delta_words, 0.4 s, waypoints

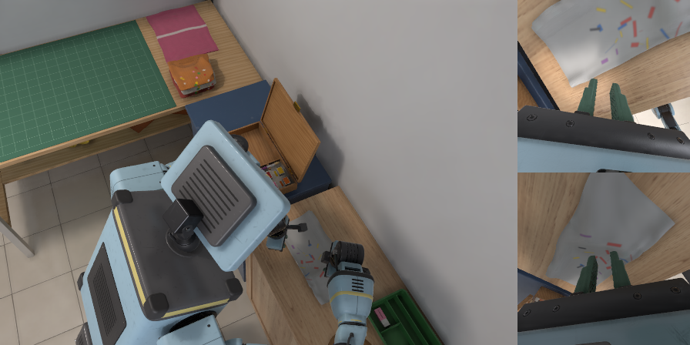R 245 1369 560, -13 96 24, -27 19 -94, 22. L 99 1373 649, 23 96 15, -24 20 -95, 22. Base. Camera 1445, 1 83 56, 100 -1 0

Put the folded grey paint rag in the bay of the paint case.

R right 7 down 4 away 42 tipnear 6 ccw 24 tipleft 5 L right 34 down 3 near 22 tipnear 7 ccw 22 tipright 5
